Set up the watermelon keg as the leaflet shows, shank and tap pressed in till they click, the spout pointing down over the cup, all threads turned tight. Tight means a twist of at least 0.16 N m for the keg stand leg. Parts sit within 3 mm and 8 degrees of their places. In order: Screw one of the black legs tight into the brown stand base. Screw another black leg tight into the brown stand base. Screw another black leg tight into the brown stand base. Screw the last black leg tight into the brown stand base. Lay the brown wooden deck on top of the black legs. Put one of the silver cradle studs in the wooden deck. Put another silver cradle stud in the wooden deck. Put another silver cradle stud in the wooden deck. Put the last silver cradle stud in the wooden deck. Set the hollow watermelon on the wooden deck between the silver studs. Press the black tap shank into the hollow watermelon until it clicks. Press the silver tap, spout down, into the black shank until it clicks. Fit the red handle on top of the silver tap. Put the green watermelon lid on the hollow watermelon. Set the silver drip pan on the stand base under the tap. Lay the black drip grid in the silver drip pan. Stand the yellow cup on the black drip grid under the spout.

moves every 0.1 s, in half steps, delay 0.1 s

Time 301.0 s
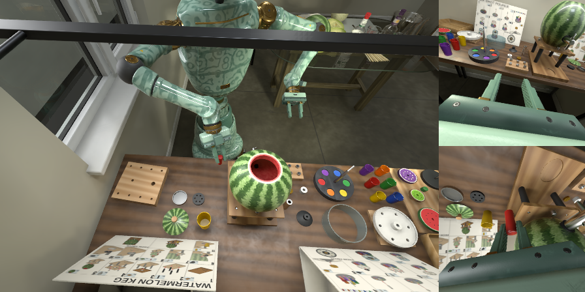C555 R506667350522582447592499538020e428597395 L597684420497531405400500503045e631629524

R558424530501508502500
R570436523501512502500
R580450516500514500500
R586470509500512500500
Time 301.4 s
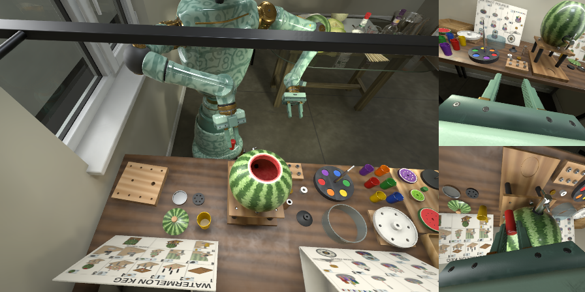C555 R520652356518583446595500531020e443588395 L597684420497531405400500503045e631629524

R583490503498512501500
R564502501497508499500
R542506500499504498500
R517504499499502498500
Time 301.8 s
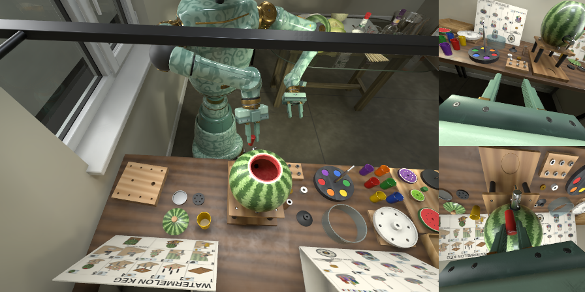C555 R536650357513583445597500524020e459589397 L597684420497531405400499503045e631629524

hold
hold
hold
R508506498501500497500
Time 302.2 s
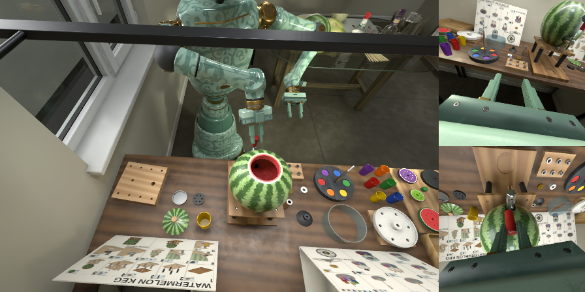C555 R537651357513582445597500523020e460589397 L597684420497531405400499503045e631629524

R514512496501498493500
R512516497
R504518500
R501516502499500498500
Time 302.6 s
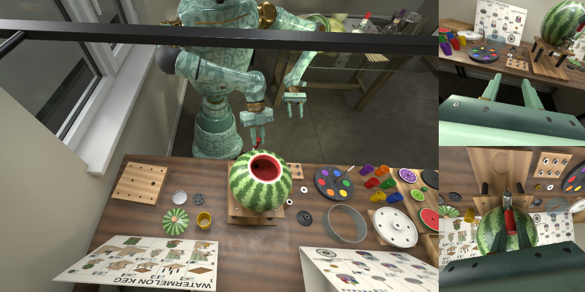C555 R540654356516582446597497524020e460592396 L597684419497531405400499503045e631629524

R500514500
R501516502
R501516502
R501512502
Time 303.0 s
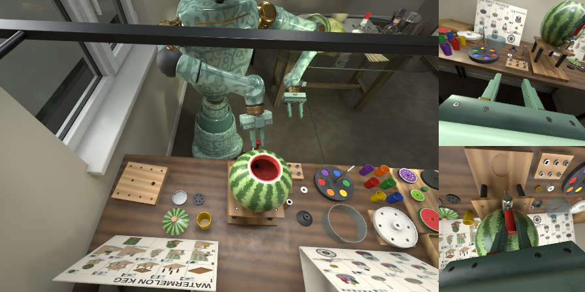C555 R540657356516582445597496523020e461594396 L597684419497531405400500503045e631629524

R501510502
hold
hold
R500500500500500500500
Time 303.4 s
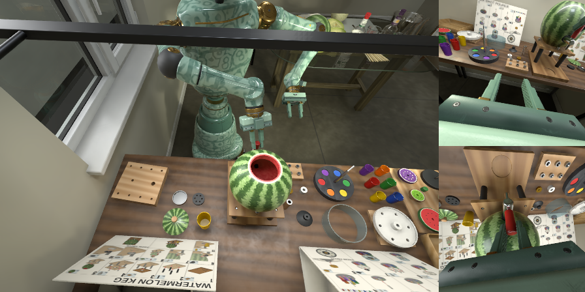C555 R540659356516582445597496523020e461595396 L597684420497531405400499503045e631629524

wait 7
R500500500500500500520
hold
hold
hold
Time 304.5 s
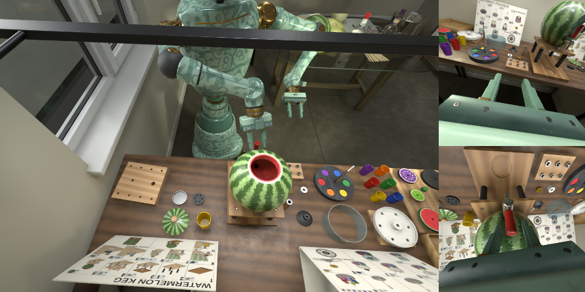C555 R540659356516582445597496523040e461595396 L597684420497531405400499503045e631629524

hold
R498488505 L498490501
R497472512 L500476500
R485454511 L501456502
R468438502 L499438503
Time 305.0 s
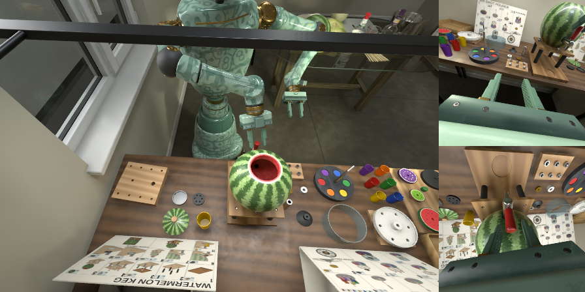C555 R539655358517582445597496524040e459591396 L597680419497531405400499503045e632627526

R450434482498500501500 L498442501
R436442461496502500500 L498458501
R430450449 L499476498
R426452446496500502500 L500490500
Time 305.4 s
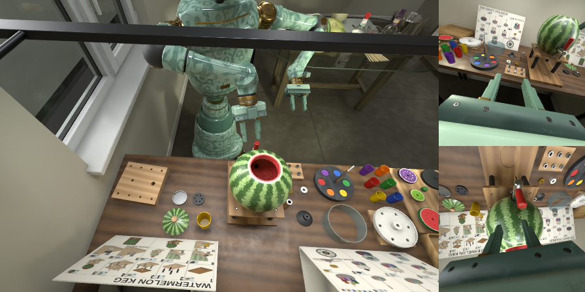C555 R527641352516581443597496523040e446584397 L597669420497531405400500503045e632622529

R424464445496500500500
R421484444496502500500
R421508444494502501500
R424528445
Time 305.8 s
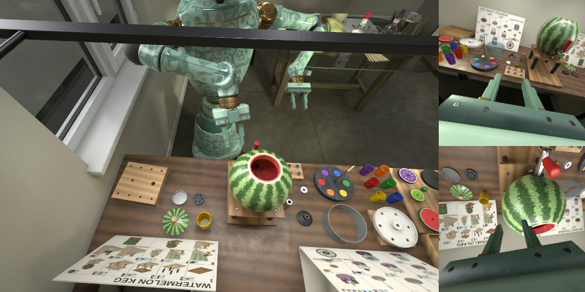C555 R510635339516579440597497523040e432585397 L597669420497531405400500503045e632622529

R425540447496500500500
R427546448494500501500
R427546448494502501500
R427546448496502500500
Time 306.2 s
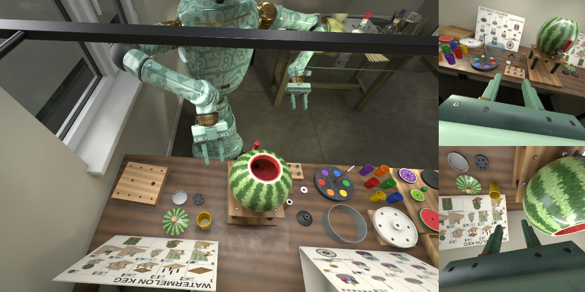C555 R496643328516577438597498523040e424591398 L597669420497531405400500503045e632622529

R425544449496500500500
R425540447496500500500
R425536447494502501500
R424534445494502501500
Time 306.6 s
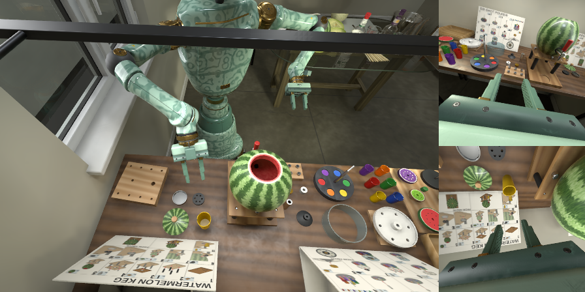C555 R479653316515575435598499522040e417598398 L597669420497531405400500503045e632622529

R425532447496500500500
R427528448495500498500
R440522457
R458514471496500500500
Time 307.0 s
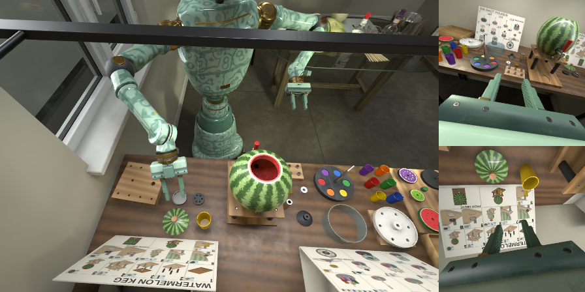C555 R463661303515572432598500521040e414605399 L597669420497531405400500503045e632622529

R480506485
R493500494
hold
hold
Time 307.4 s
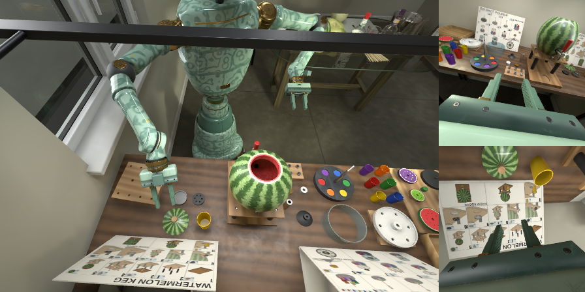C555 R457663299515571431598500521040e414607399 L597669420497531405400500503045e632622529

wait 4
R501500502
hold
hold
R500498500
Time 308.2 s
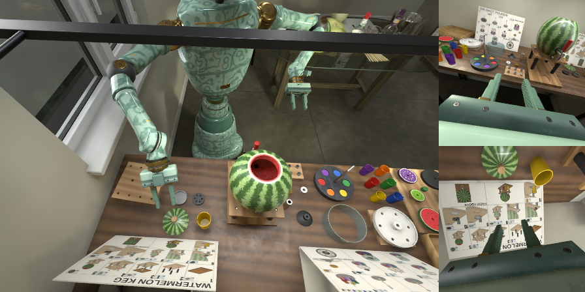C555 R457663299515571431598500521040e414607399 L597669420497531405400500503045e632622529

R500504500 L500504500
R500518500e498522496 L500516500e499522503
R500534500501500502500e496542495 L500532500502500499500e500542504
R500546500e493550494 L502546499e500552504
R502548499e493550494 L502548499e501552502
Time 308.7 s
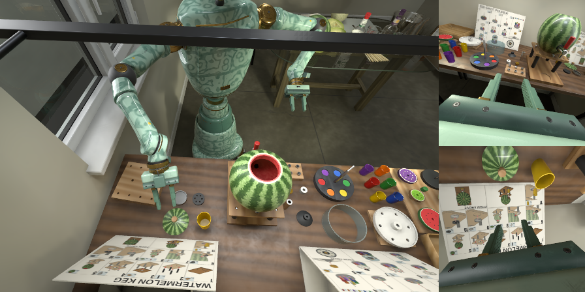C555 R457669299515571431598501521040e413615398 L597674420497532405400500503045e632630529

R500548500e493550494 L500548500e500550500
R498536501e491542495 L498536501e503540501
R500534500e491540495 L498534501e503538501
R501536502e491544495 L501536502e503540501
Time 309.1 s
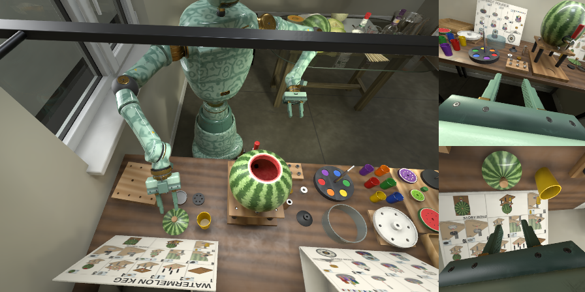C555 R457679299515571431598501521040e411625397 L597684419497532405400500503045e633640529

R501538502e491544495 L500538500e503540501
R500532500e491542495 L500532500e503538501
R500532500e491544495 L501534502e503538501
R498530501e488546497 L499534503e503538501
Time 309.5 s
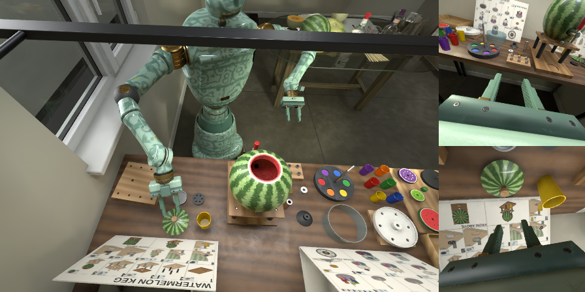C555 R457687299514571431598501521040e409635396 L597693419497532405400500503045e633649529

R501518502e486540498 L498520501e503532503
R499502503499500498500e491522500 Le502516504
Re496506502
hold
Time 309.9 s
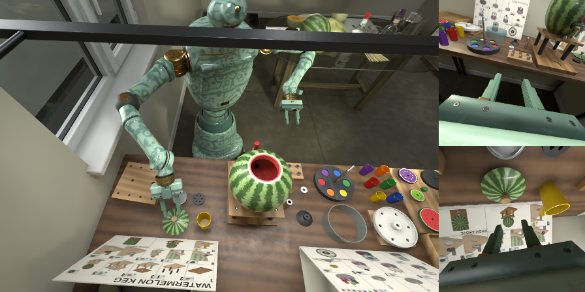C555 R457690299515571431598500521040e407640396 L597696419497532405400500503045e634653530

hold
L500502500
R500504500500500500510
R498512501
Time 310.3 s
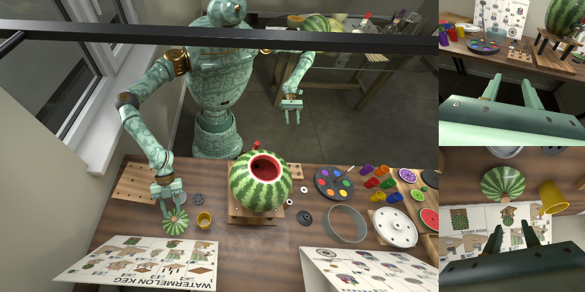C555 R457691299515571431598500521040e407640396 L597696420497532405400500503045e634653530

R496522502
R496534500
R496542500
R496534500
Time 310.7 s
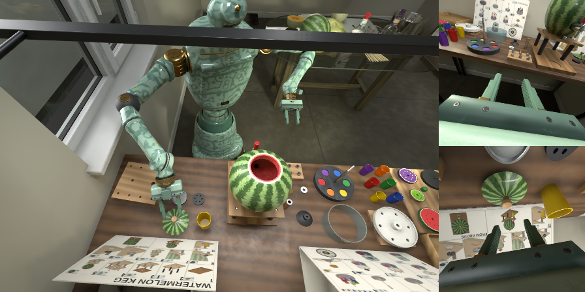C555 R456697299515571431598500521050e408643396 L597696420497532405400500503045e634653530

R496522502
R498510501
hold
hold
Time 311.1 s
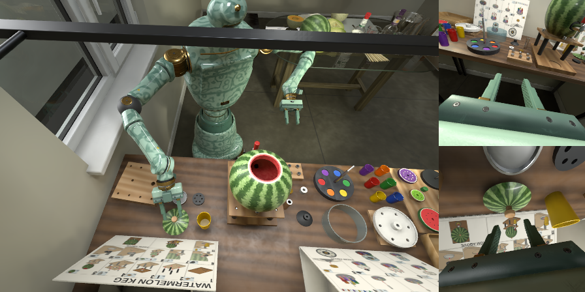C555 R456701299515571431598500521050e408645396 L597696420497532405400500503045e634653530

R500502500
R501516497
R503534492499502498500
R501538493
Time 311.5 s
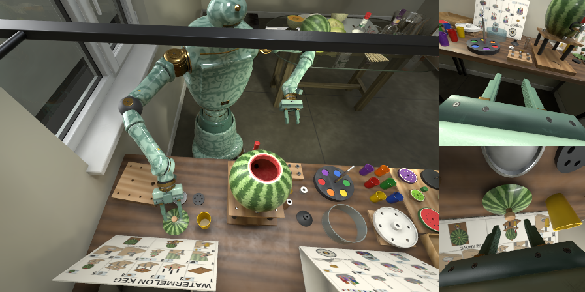C555 R456705298515571431598500521050e410647395 L597696420497532405400500503045e634653530

R501534497
R500520500
hold
hold
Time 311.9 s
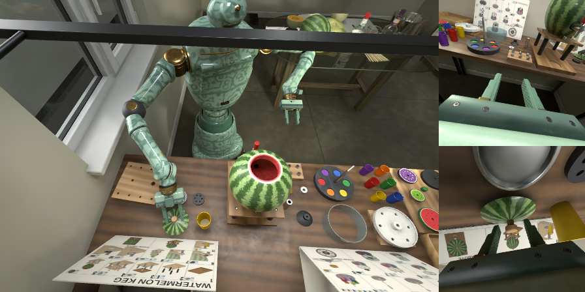C555 R456710297515570431598499520050e411649395 L597696420497532405400500503045e634653530

R499498503500500500465
hold
hold
hold
